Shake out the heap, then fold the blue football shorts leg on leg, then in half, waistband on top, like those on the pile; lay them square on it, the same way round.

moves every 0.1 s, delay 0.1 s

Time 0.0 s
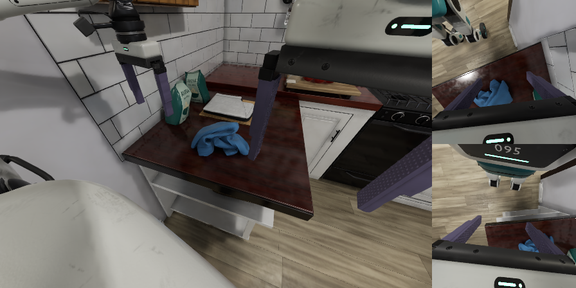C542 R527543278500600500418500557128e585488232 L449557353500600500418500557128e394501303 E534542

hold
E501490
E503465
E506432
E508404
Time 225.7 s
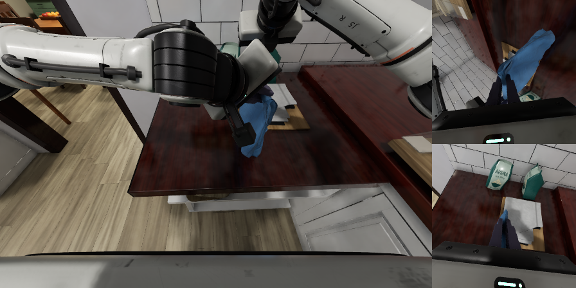C552 R528553374502577564600494503010e587529296 L529553330559551563436577498013e415521298 E500552

hold
hold
hold
hold
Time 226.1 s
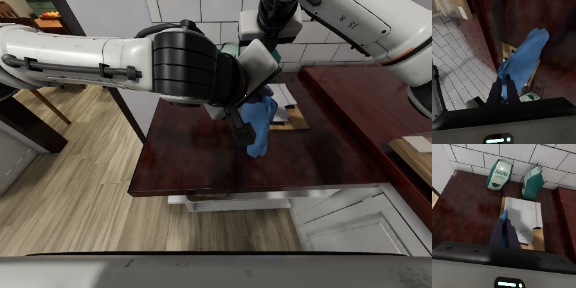C552 R528553374502577564600494503010e587529296 L529553330559551563436577498013e415521298 E500552

hold
hold
hold
hold
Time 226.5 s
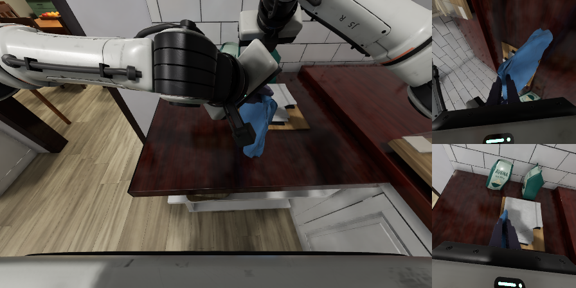C552 R528553374502577564600494503010e587529296 L529553330559551563436577498013e415521298 E500552

hold
hold
hold
hold
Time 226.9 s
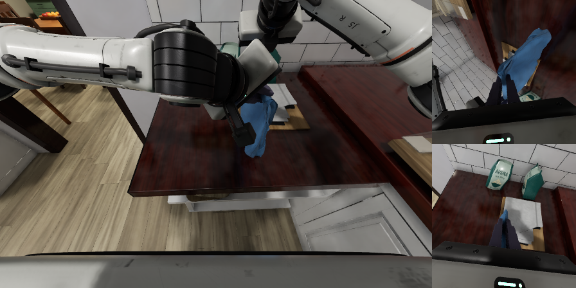C552 R528553374502577564600494503010e587529296 L529553330559551563436577498013e415521298 E500552

hold
hold
hold
hold
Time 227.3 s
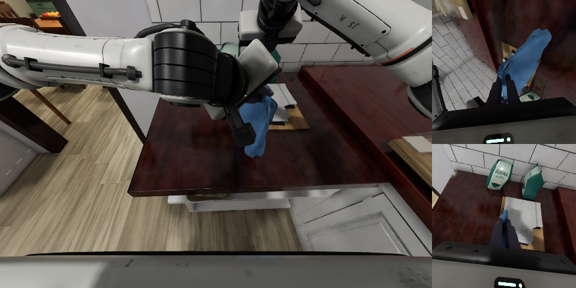C552 R528553374502577564600494503010e587529296 L529553330559551563436577498013e415521298 E500552

hold
hold
hold
hold
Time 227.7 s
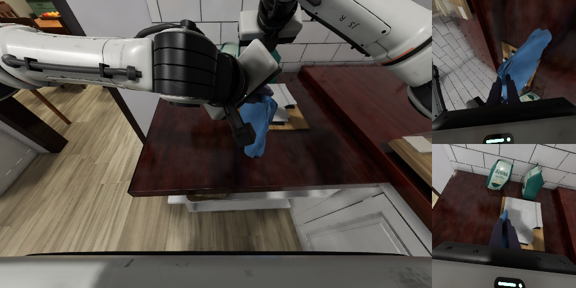C552 R528553374502577564600494503010e587529296 L529553330559551563436577498013e415521298 E500552

hold
hold
B505500497
B518500489
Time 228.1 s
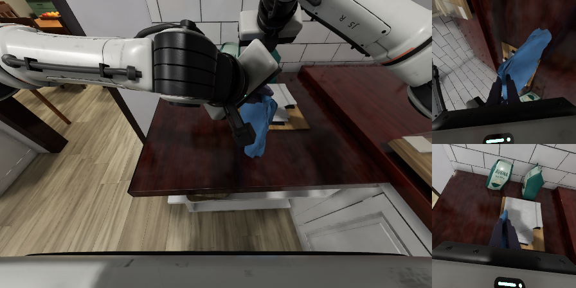C552 R528553374503576564600494503010e587529296 L529553330559551563436577498013e415521298 E500552

B533499480
B545499473
R502502502 L501501502 B550499470
R501500500 B547499471
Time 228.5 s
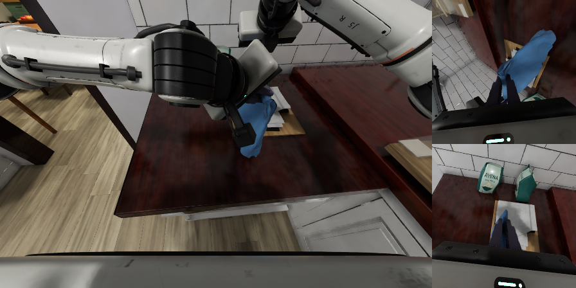C552 R528553374502577564600494503010e587529295 L529553330559551563436577498013e415521297 E500552

B536499477
B521499487
R498497498
R498497498
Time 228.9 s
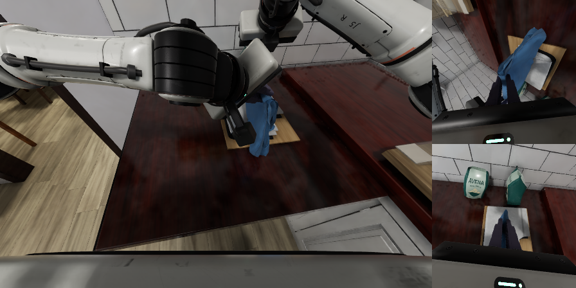C552 R528553374502577564600495503009e587529295 L529553330559551563436576498013e415521297 E500552

hold
hold
R501501501
hold
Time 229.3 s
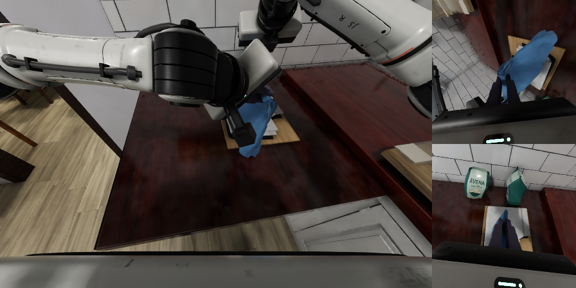C552 R528553374502577564600494503009e587529295 L529553330559551563436577498013e415521298 E500552

hold
hold
L500500500
hold
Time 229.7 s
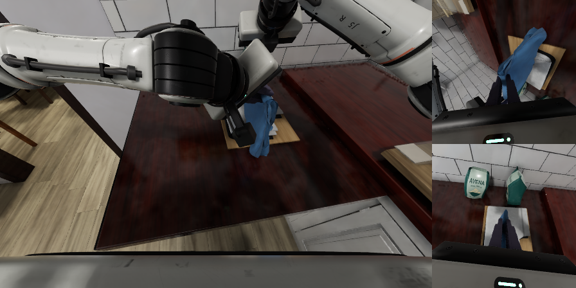C552 R528553374502577564600494503009e587529296 L529553330559551563436577498013e415521298 E500552

hold
hold
hold
hold
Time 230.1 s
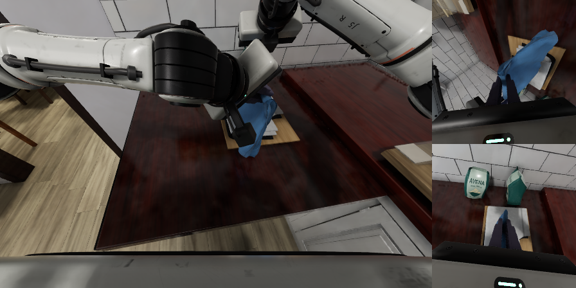C552 R528553374502577564600494503009e587529296 L529553330559551563436577498013e415521298 E500552

hold
hold
hold
hold
